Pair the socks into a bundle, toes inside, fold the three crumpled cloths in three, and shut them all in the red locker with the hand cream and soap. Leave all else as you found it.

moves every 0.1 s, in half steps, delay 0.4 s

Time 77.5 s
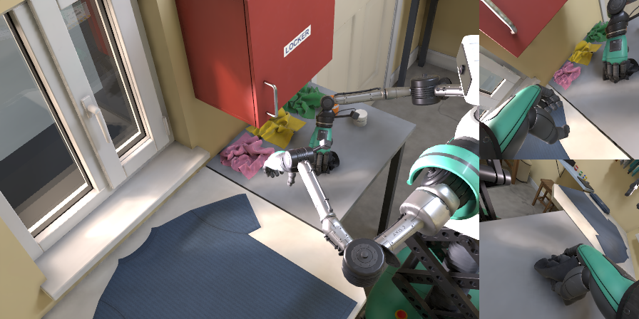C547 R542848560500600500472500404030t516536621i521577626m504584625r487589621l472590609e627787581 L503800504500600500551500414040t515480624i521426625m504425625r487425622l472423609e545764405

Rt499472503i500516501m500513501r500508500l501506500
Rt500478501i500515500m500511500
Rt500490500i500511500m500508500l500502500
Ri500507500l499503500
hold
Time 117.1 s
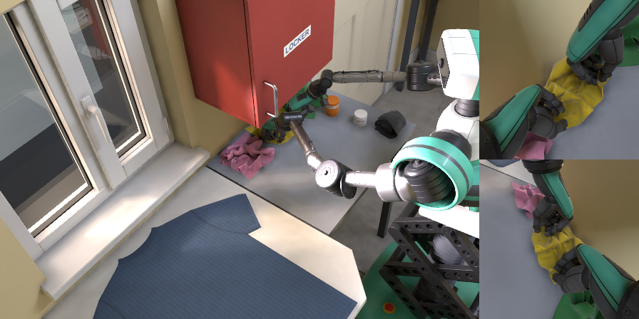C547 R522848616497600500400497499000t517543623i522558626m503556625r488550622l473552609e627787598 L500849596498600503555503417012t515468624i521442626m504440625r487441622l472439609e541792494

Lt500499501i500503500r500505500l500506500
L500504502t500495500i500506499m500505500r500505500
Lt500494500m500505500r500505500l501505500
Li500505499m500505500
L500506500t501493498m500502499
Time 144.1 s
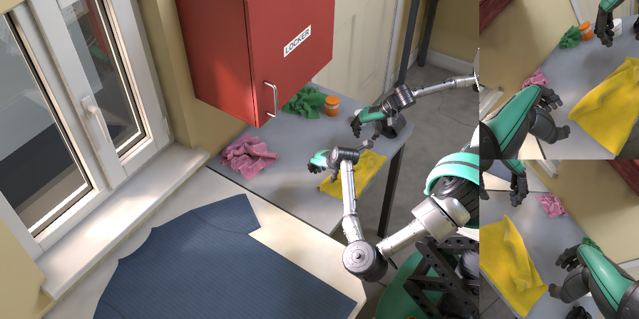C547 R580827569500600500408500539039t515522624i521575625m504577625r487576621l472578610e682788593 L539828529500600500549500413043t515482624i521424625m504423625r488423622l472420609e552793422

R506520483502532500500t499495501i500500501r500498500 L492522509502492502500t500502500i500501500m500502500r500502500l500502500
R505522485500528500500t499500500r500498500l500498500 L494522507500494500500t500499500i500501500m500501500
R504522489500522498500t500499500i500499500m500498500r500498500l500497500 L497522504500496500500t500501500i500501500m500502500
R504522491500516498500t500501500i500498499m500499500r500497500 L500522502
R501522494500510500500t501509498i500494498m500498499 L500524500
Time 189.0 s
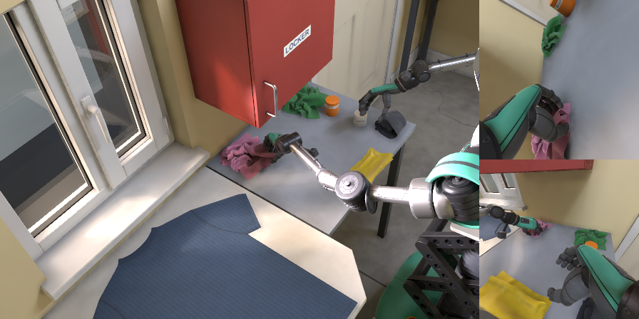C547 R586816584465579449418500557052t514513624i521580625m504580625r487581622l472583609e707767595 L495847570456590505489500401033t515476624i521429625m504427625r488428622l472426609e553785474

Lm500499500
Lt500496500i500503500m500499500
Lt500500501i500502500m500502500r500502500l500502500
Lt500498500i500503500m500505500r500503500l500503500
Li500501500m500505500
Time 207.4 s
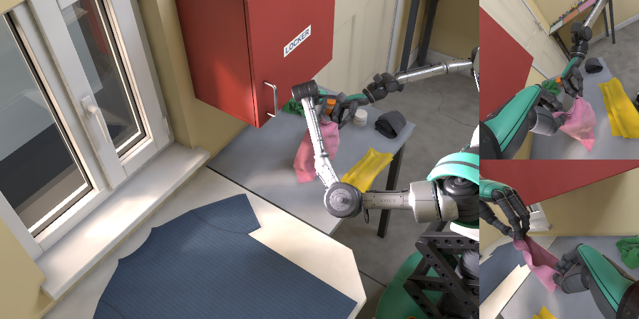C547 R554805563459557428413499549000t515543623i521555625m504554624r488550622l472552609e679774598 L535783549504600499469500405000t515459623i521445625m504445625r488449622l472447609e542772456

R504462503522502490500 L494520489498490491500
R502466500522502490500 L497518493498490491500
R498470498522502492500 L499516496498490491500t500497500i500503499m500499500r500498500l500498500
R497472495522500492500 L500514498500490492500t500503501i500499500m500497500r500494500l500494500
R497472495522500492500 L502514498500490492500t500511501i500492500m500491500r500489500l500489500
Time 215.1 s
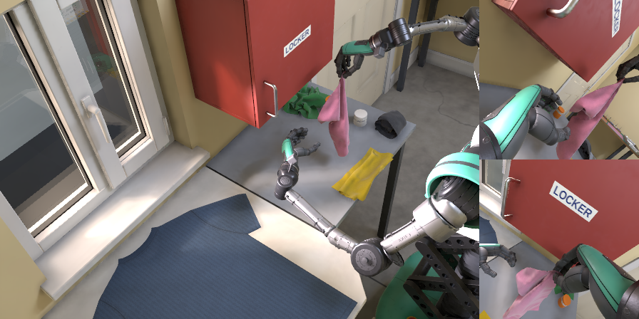C547 R555753566475597499416479550000t515543623i521555625m504554624r488550622l472552609e660738595 L527797543580512559557517420047t515484624i521422625m504422625r488421622l472419609e559805433

L525496526t500497500m500501500
L529496526t499500500i500502500m500502500l500501500
L530496524t500497500m500501500l500501500
L528496522t500499500m500502500r500501500l500501500
L523496517t500497500i500502500m500501500l500502500
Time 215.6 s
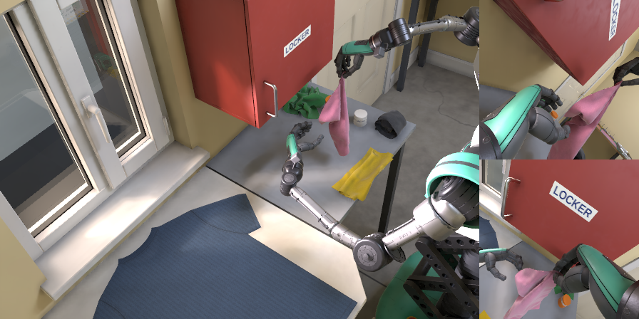C547 R555753566475597499416479550000t515543623i521555625m504554624r488550622l472552609e660738595 L531797549580505560558520421043t515482624i521424625m504424625r488423622l472421609e562809439

L516498513t500501500i500501500
L509498508
hold
hold
hold
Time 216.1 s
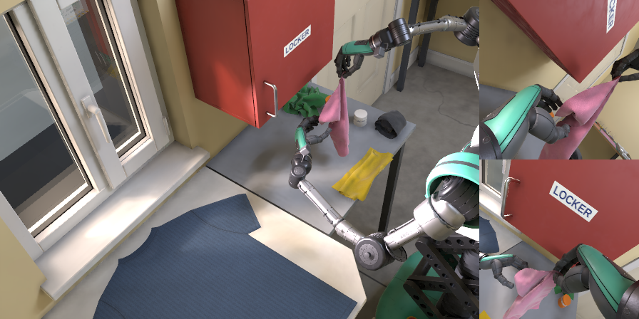C547 R555753566475597499416479550000t515543623i521555625m504554624r488550622l472552609e660738595 L539796555580505560558520421039t515479624i521426625m504425625r488425622l472423609e564810441

Lr500503500l500503500
L500498502t500495500i500502500m500501500r500506500l500506500
Lt500498500m500502500r500503500l500501500
L499496504t500496500i500505500m500505500r500504500l500503500
Lt500496500i500505500r500505500l500504500
Li500505500m500505500
Lt500496500i500504500m500505500l500504500
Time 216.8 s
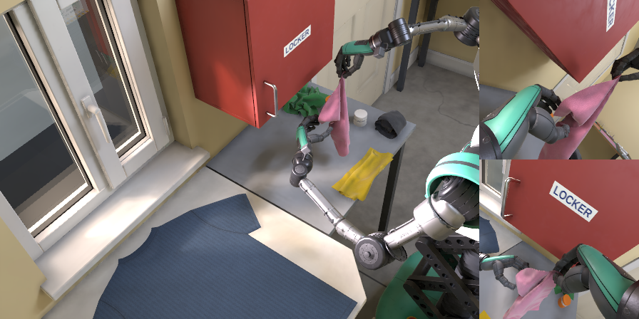C547 R555753566475597499416479550000t515543623i521555625m504554624r488550622l472552609e660738595 L539796556580505560558520421037t515479624i521427625m504426625r488429622l472427609e564811441

Lt500499500i500501500m500500501
Lt500495499i500503500m500501500
Lt500499500i500501500m500501500
Lt500498500
Lt500495499i500503499m500503499
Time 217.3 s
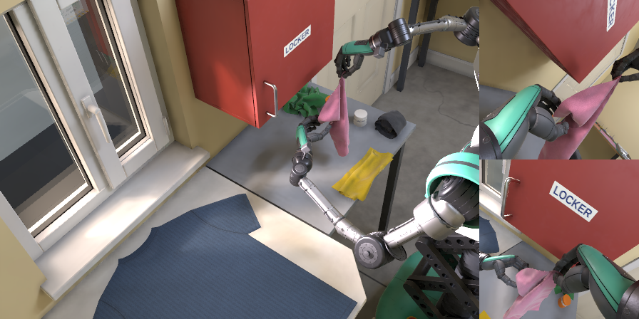C547 R555753566475597499416479550000t515543623i521555625m504554624r488550622l472552609e660738595 L539795556580505560558520421025t515474624i521434625m504433625r488434622l472432609e564810442

Lt500497500i500502500m500504500r500503500l500502500
Lm500501500
Lt500501501m500501501
Lt500499500i500501500m500501500
Lt500494498i500503499m500502499r500503500l501503500
Lt500497500i500503500m500504500
Lt500498500i500501500m500501500l500503500
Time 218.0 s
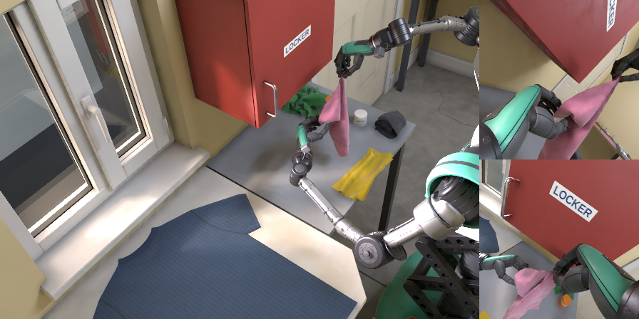C547 R555753566475597499416479550000t515543623i521555625m504554624r488550622l472552609e660738595 L539795556580505560558520421017t515469624i521437625m504436625r488436622l472434609e564810442

Lt500496499i500502499m500501499
Lt500502500i500499500m500501500
Lt500498500i500501500
Lt500496499i500503500m500502500
Lt500501501i500500501m500501500
Lt500501500i500499500m500501500r500503500l500503500
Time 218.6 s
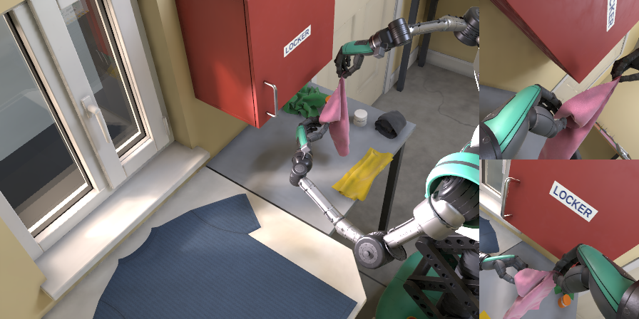C547 R555753566475597499416479550000t515543623i521555625m504554624r488550622l472552609e660738595 L539795556580505560558520421009t515464623i521441624m504439625r488440622l472438609e564810442

Lt500497499i500501499m500502499r500506500l500506500
Lt501492498i500504499m500503499
Li500504499
Lt499502502i500501501m500503501r500504500l501505500
Lt499503502i500502501m500503501r500506500l501506500
Lt499501502m500503501l500506500
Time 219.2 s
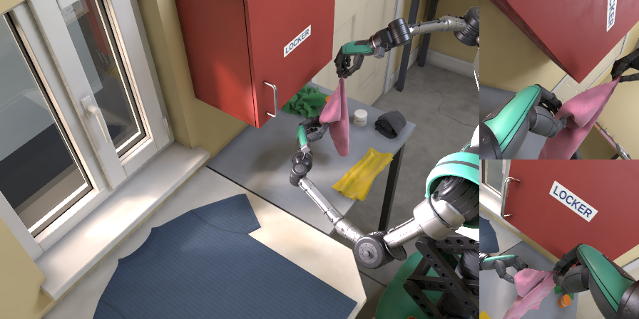C547 R555753566475597499416479550000t515543623i521555625m504554624r488550622l472552609e660738595 L539795556580505560558520421008t515464623i521441625m504441625r488442622l472440610e564810442

Lt500497500i500504500m500505500r500505499l500505499
Lt500496500i500505500m500505500
Lt500495500i500505500m500505500
Lt500494500i500506499m500505500
Lt500493499i500507498
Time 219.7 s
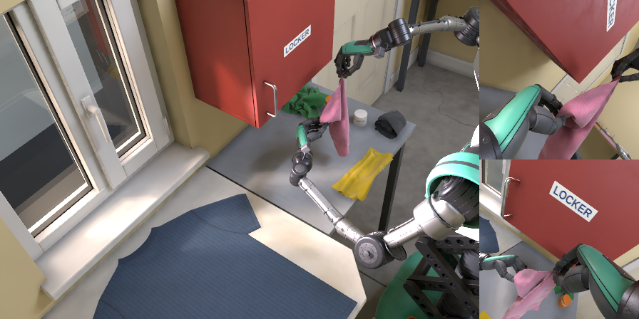C547 R555753566475597499416479550000t515543623i521555625m504554624r488550622l472552609e660738595 L539795556580505560558520421001t515461624i521445625m504446625r488450622l472449610e564810442

Lt501492497i500506498m500503498
Lt502487495i499508497m500505497
Lt502485495i499509497
hold
hold
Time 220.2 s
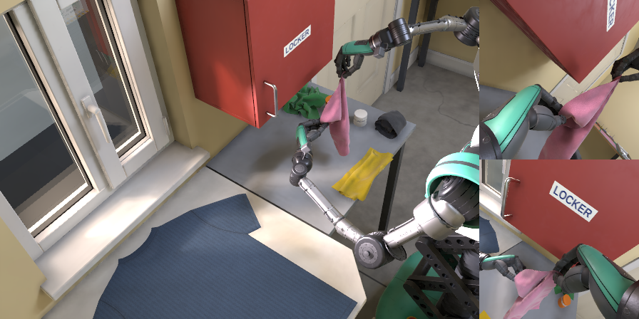C547 R555753566475597499416479550000t515543623i521555625m504554624r488550622l472552609e660738595 L539795556580505560558520421000t514461626i521447626m504450627r488453621l472452609e564810442

Lm501505498
hold
hold
hold
hold
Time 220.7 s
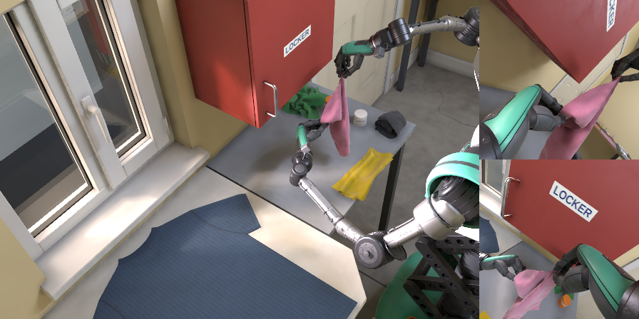C547 R555753566475597499416479550000t515543623i521555625m504554624r488550622l472552609e660738595 L539795556580505560558520421000t514460625i522449626m503450626r488453621l472452609e564810442

R504502503 L501496496495500503500
R507504507500498498500 L502492492488500508500
R512506511500496498500 L500488490482500511500e468470469
R514506513501494496500 L500484488477500514500e462460466
R515508515501494496500 L501482484474500517500
R517508516501494496500 L501480484471500521500
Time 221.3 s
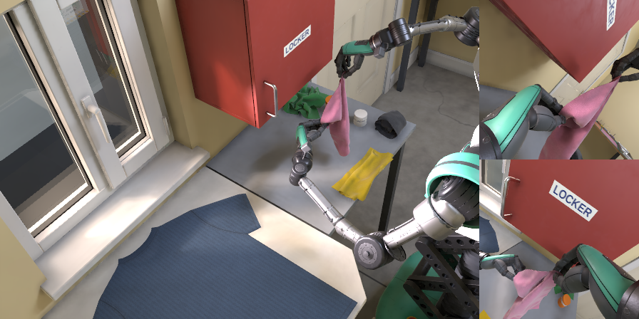C547 R556754566476597499416480550000t515543623i521555625m504554624r488550622l472552609e660738595 L539795556580508559557519420000t514460625i522449626m503451626r488453621l472452609e564810441

R519510516501494494500 L501482484469500522500
R517510516501494494500 L501480484471500523500
R517512516501494494500 L504478482471500525500
R517514516503496495500 L503478484471500525500
R515512515503496496500 L503480486474502525500
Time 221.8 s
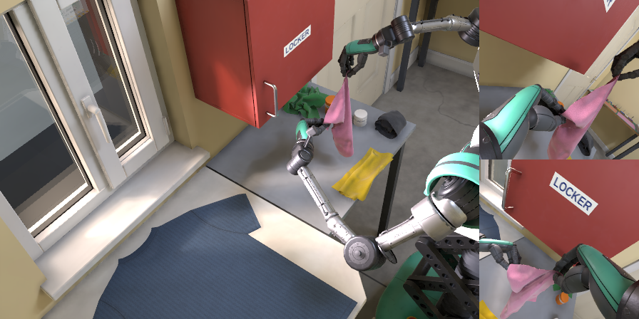C547 R560756570479598498413482546000t515543623i521555625m504554624r488550622l472552609e664740597 L539792552576534555555509417000t514460625i522449626m503451626r488453621l472452609e554800433

R514512513503496496500 L504480491477502524500
R512512511503496496500 L506480491481502525500
R513514509503496496500 L504480491482500527500
R513514509501496496500 L506480493482500529500
R513514509503496496500 L507476493481500531500
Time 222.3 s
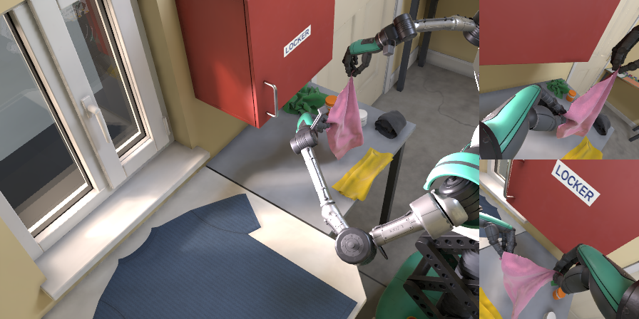C547 R565759574484599499410485541000t515543623i521555625m504554624r488550622l472552609e669742598 L539787547565563542554501416000t514460625i522449626m503451626r488453621l472452609e547787430

R512516511503498496500 L507476493481500531500
R513518509503498496500 L507476493481500531500
R511518506503496496500 L507478493483500531500
R511516508505496497500 L507478493483500533500
R511516508505498497500 L507478493483498531500
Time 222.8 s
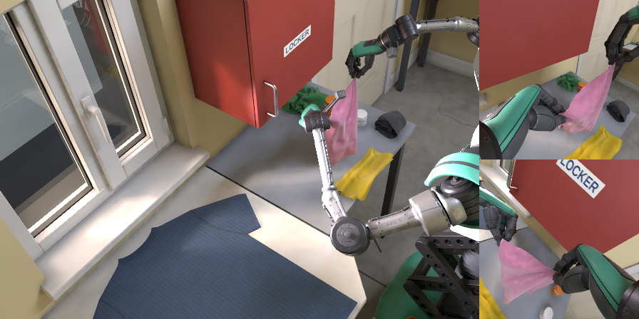C547 R568763577487599501408488538000t515543623i521555625m504554624r488550622l472552609e672744599 L540783545546584530554501416000t514460625i522449626m503451626r488453621l472452609e543778432

R511516506503498496500 L507478495486498530500
R509516506503498496500 L509480496486500528500
R507514506503498496500e506496499 L507482495487500526500
R507512504 L507486497489498524500
R507508504502498498500 L505488497492498521500
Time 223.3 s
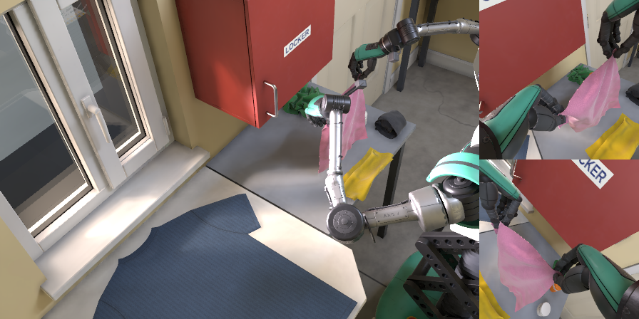C547 R571768579490599504407489535000t515543623i521555625m504554624r488550622l472552609e675746600 L540777543518597517554504416000t514460625i522449626m503451626r488453621l472452609e540771437

R505510503 L505492497493500515500
R502506502 L502492498496500511500
L502494500
L500498500500500502500
hold
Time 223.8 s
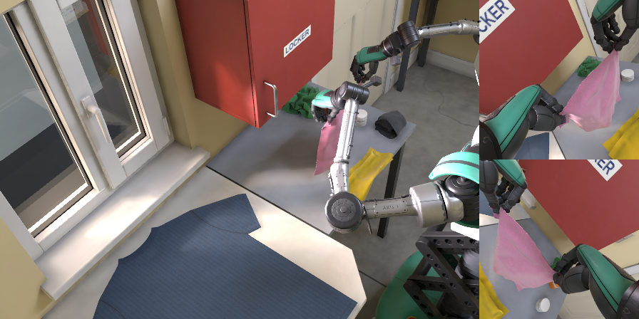C547 R573772581492600506406491533000t515543623i521555625m504554624r488550622l472552609e678746600 L541773541496600507554508416000t514460625i522449626m503451626r488453621l472452609e539765442

hold
hold
hold
hold
hold
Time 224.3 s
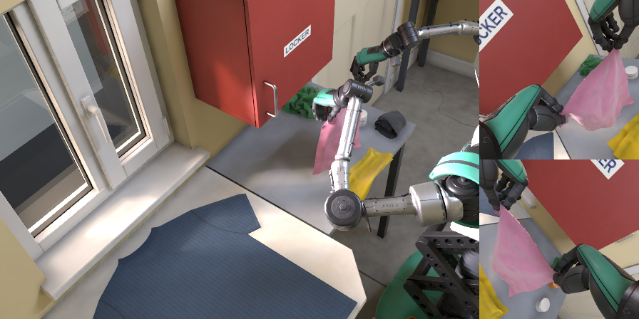C547 R573773581492600506406491533000t515543623i521555625m504554624r488550622l472552609e678746600 L541773541492600506553509416000t514460625i522449626m503451626r488453621l472452609e539764443

hold
hold
hold
hold
hold
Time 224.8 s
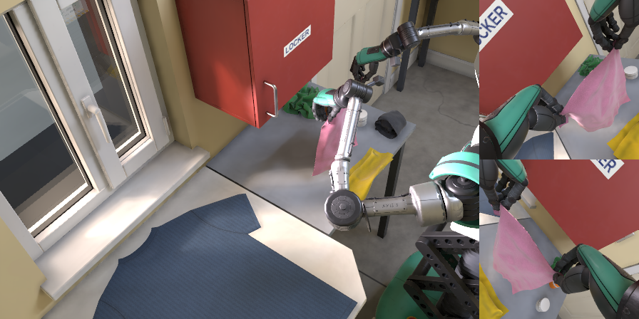C547 R573773581492600506406491533000t515543623i521555625m504554624r488550622l472552609e678746600 L541773541492600506553509416000t514460625i522449626m503451626r488453621l472452609e539764443

hold
hold
hold
hold
hold
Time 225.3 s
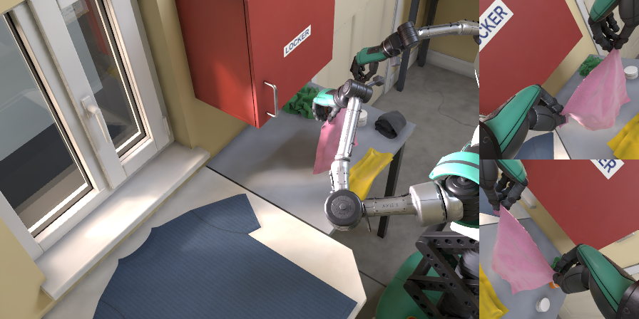C547 R573773581492600506406491533000t515543623i521555625m504554624r488550622l472552609e678746600 L541773541492600506554509416000t514460625i522449626m503451626r488453621l472452609e539764443

hold
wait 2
R494500509500496498500 L494498509498496502500
R486500518500494498500 L488500518495492505500
R480502527500490498500 L482502527493490507500
R478502530498488498500 L478502530493488507500
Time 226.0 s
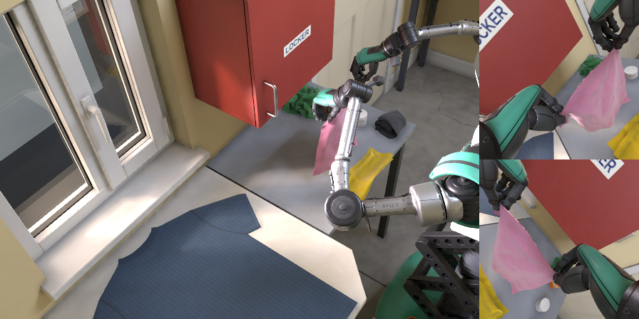C547 R573773581492600506406491533000t515543623i521555625m504554624r488550622l472552609e678746600 L541773541492600506554509416000t514460625i522449626m503451626r488453621l472452609e539764443

R478502530498488498500 L478502530493488507500
R480502527498490498500 L480502527493488505500
R486502520498492498500 L486504520493490505500
R491504513498494498500 L491504514495494503500
R499510504498496498500 L499508504498496500500
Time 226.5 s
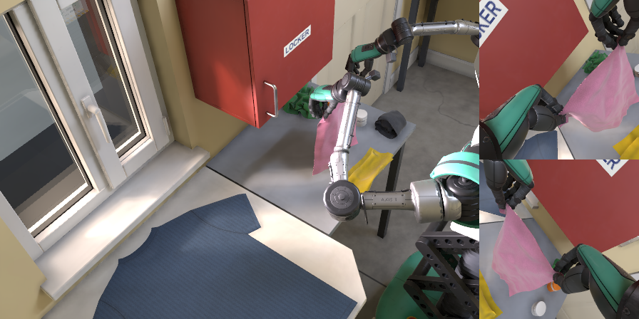C547 R569773586494600505404493526000t515543623i521555625m504554624r488550622l472552609e676747600 L537773546488599500559507420000t514460625i522449626m503451626r488453621l472452609e539762450

R505514497498500498500 L507512495498498498500
R512518490498500498500 L513518488496500497500e496502491
R519522486496500497500e514502503 L517524485496500497500
R522524484497500495500 L520524484497500495500
R522518482497500495500 L522520484
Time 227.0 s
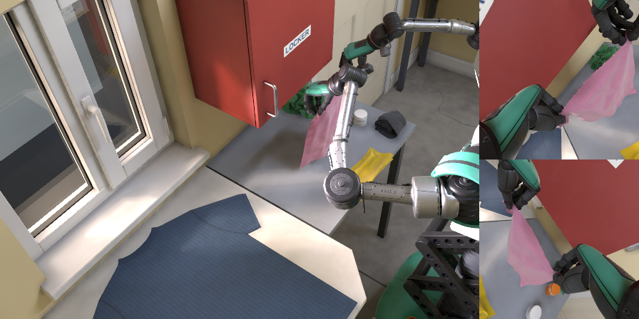C547 R566774590496600503402496520000t515543623i521555625m504554624r488550622l472552609e673748600 L534774551486599494565504424000t514460625i522449626m503451626r488453621l472452609e540761458

R525520478497500495500 L526518481497500495500
R527516477497500495500 L529516477495500495500
R531514476497500495500 L532512474495500495500
R534512474495500495500 L534512472497500495500
R534510472495500495500 L534510472497500495500
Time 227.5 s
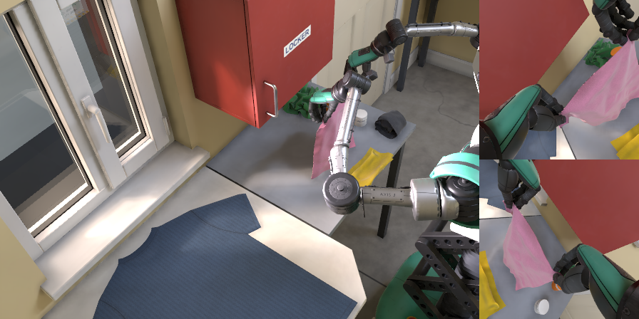C547 R571780587500600500402500520000t515543623i521555625m504554624r488550622l472552609e677749600 L538780547489599491565501424000t514460625i522449626m503451626r488453621l472452609e540763455

R534508472495500495500 L534510472495500495500
R536508473495500493500 L534508472493500493500
R536508473495500493500 L534508472495500493500
R534508472495500493500 L534508472495500493500e500498490
R535508470495500493500 L536506473493500493500e498486489
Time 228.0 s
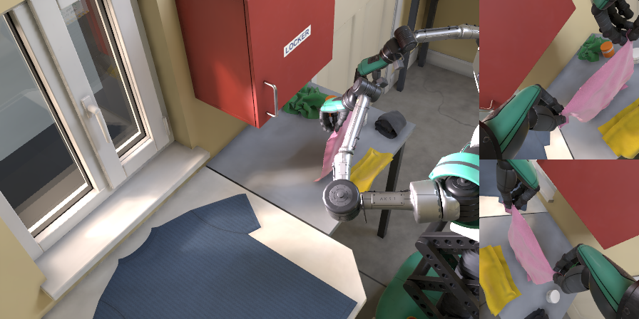C547 R579784580504600497402504520000t515543623i521555625m504554624r488550622l472552609e682751600 L547784540493599488565496424000t514460625i522449626m503451626r488453621l472452609e539765451

R534506472495500493500 L534504472493500493500e497476487
R531504476493500493500 L532504474495500495500e495474483
R524502480 L524504480495502495500e497480487
R517502487496500497500 L517502487e498484491
R509502494 L509502494498500498500
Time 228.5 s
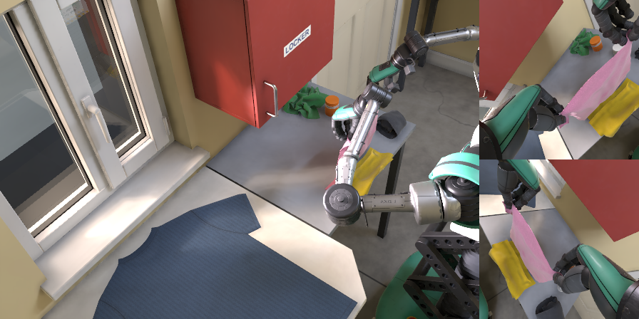C547 R589786572509599493403511520000t515543623i521555625m504554624r488550622l472552609e687751600 L556786532499599483565488425000t514460625i522449626m503451626r488453621l472452609e539765448

hold
hold
hold
hold
hold
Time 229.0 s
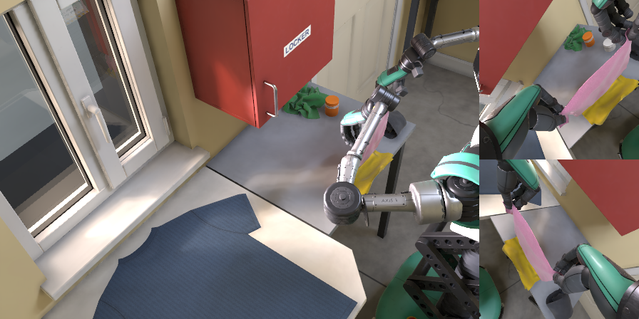C547 R595787567513599489403515519000t515543623i521555625m504554624r488550622l472552609e690751600 L562787527502598480564484425000t514460625i522449626m503451626r488453621l472452609e538760446

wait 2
R507504493498500498500 L507502493498500498500
R515508489499500496500 L515508487
R520512484499500496500 L520514484496500497500
R522518482496500497500 L520518482497500495500
R522526482496500497500 L522524482497500495500
R522532482 L522532482
R520536484498500498500 L520536484498500498500
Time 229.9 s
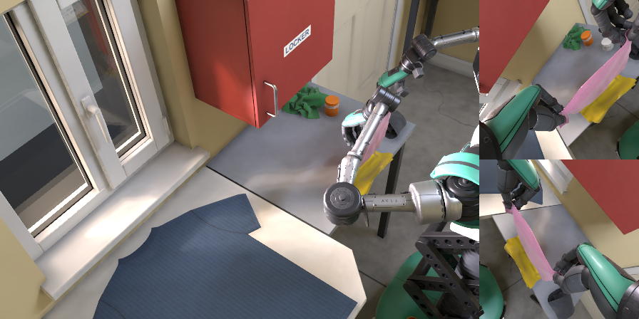C547 R596788566514598488403517519000t515543623i521555625m504554624r488550622l472552609e691752600 L564788526503598480564482425000t514460625i522449626m503451626r488453621l472452609e539761445

R515540489498500498500 L515540489
R507540495e510506500 L505538497
R497536504502500502500e504504499 L497536504502500502500
R488534510 L488534508
R483534513503500505500 L485534511503500505500
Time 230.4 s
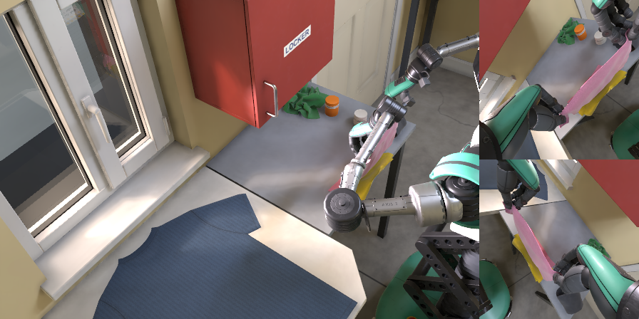C547 R602796561517598486404519519000t515543623i521555625m504554624r488550622l472552609e695754599 L569796521506597477563478425000t514460625i522449626m503451626r488453621l472452609e539764443

R483534515505500505500 L481534514503500505500
R480532518 L478532518503500505500
R476532520504500503500 L476532520504500503500
R471532523503500505500 L473532521504500503500
R469530524 L469530524504500503500e502504502
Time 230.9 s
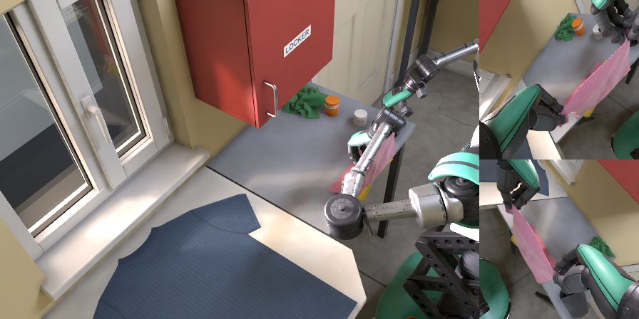C547 R601806562515598487403518519000t515543623i521555625m504554624r488550622l472552609e695756599 L568806522505597478563480425000t514460625i522449626m503451626r488453621l472452609e540769441

R466528526502500502500 L466530528504500503500
R466528528504500503500 L463526529504498503500
R466526528 L466526528504498503500
R465522530503500505500 L466520528503500505500
R466520528 L464520527
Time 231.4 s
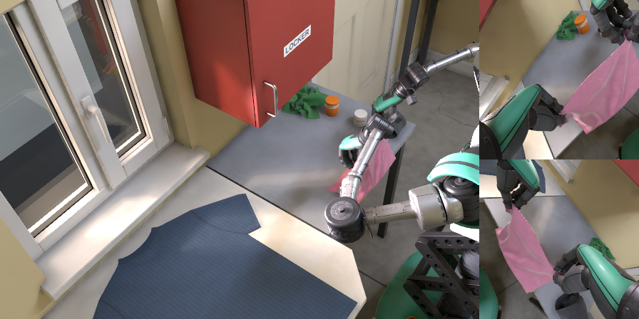C547 R593815568513599490403514519000t515543623i521555625m504554624r488550622l472552609e691760600 L561815528502598480564484425000t514460625i522449626m503451626r488453621l472452609e540772441

R466518528501500504500 L464518527504500503500
R466516528503500505500e478502500 L468516526504500503500
R471512521 L473512521
R480506516 L481510514502500502500
R490504508 L490504508
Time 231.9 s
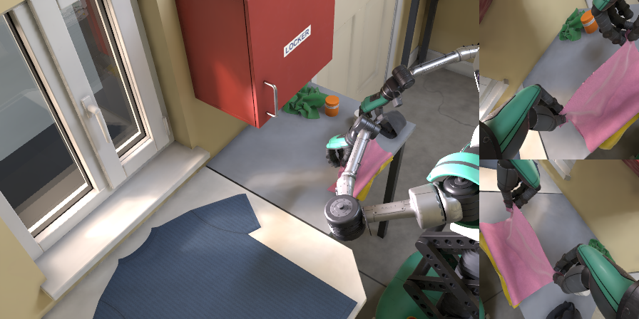C547 R584822576510599492403512519000t515543623i521555625m504554624r488550622l472552609e684763600 L551821536499598482565487425000t514460625i522449626m503451626r488453621l472452609e541774444

hold
hold
hold
hold
R505502497 L503502496
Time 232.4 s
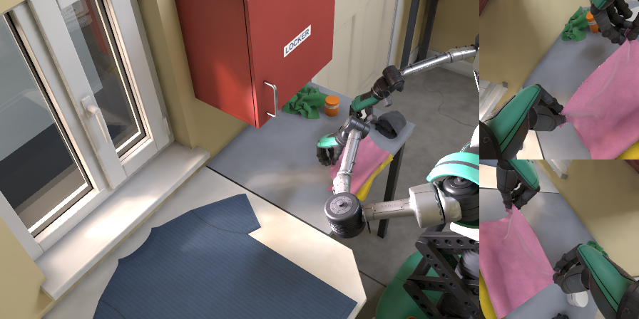C547 R577825581509599493402510519000t515543623i521555625m504554624r488550622l472552609e680764600 L545825541498599484565489424000t514460625i522449626m503451626r488453621l472452609e541775447

R507504493498500498500 L507506493498500498500
R512506490 L512508490497500495500
R515508489497500495500 L515508489497500495500
R519510486497500495500 L517508485496500497500
R520510484497500495500 L522510484496500497500e499498494
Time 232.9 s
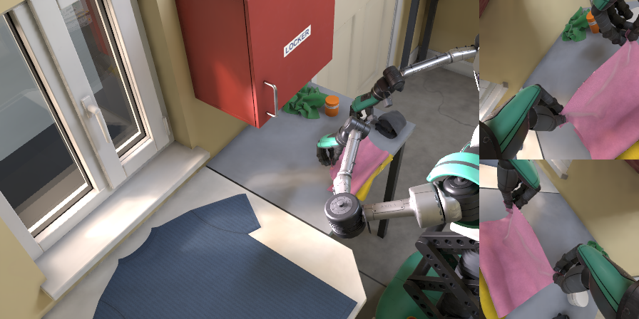C547 R578825581509599493402510519000t515543623i521555625m504554624r488550622l472552609e680764600 L545825541498599484565489424000t514460625i522449626m503451626r488453621l472452609e541775447

R524512482496500497500 L524512480497500495500
R526512481496500497500 L524512480497500495500
R527514479497500495500 L527514479497500495500
R525516478497500495500 L527514479
R525520478497500495500 L527518479496500497500
